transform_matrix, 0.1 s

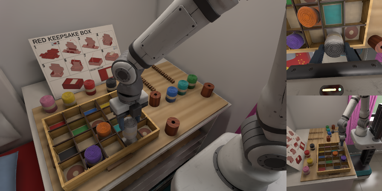R 366 228 149, -1 1 -100, 1 -100 -1, 52. Base. Camera 75 399 593, 58 -44 -68, -57 -82 5
matrix: 1.000 0.007 -0.006 0.366 0.007 -1.000 0.007 0.228 -0.006 -0.007 -1.000 0.149; gripper: 0.052
base: 0.000 0.000 0.000

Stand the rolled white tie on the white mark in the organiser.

matrix: 1.000 0.007 -0.003 0.366 0.007 -1.000 0.002 0.227 -0.003 -0.002 -1.000 0.137; gripper: 0.042
